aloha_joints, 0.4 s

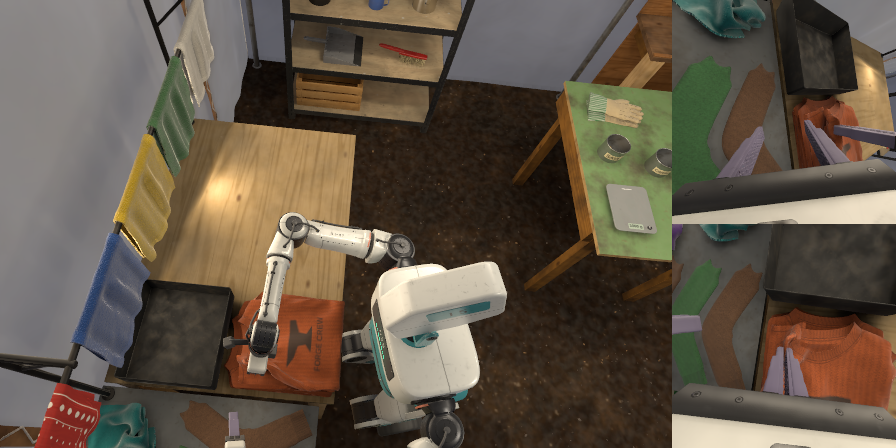R joints 101 20 -91 93 91 -84 -92, 500 -28 925, 20 8 -98, -24 -96 -13, 4. L joints 88 43 -80 76 -65 73 20, 576 141 934, 9 -60 -79, -20 -79 58, 75. Torso joints 281. Base. Camera 380 230 2304, -13 -44 -89, -98 18 6
[1.538, 0.749, -1.405, 1.319, -1.131, 1.278, 0.351, 0.59, 1.767, 0.355, -1.593, 1.632, 1.584, -1.468, -1.600, 0.03, 0.281, 0.000, 0.000, 0.000]

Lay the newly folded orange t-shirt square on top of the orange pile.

[1.538, 0.749, -1.405, 1.319, -1.132, 1.278, 0.351, 0.59, 1.773, 0.406, -1.567, 1.682, 1.596, -1.460, -1.593, 0.00, 0.281, 0.000, 0.000, 0.000]
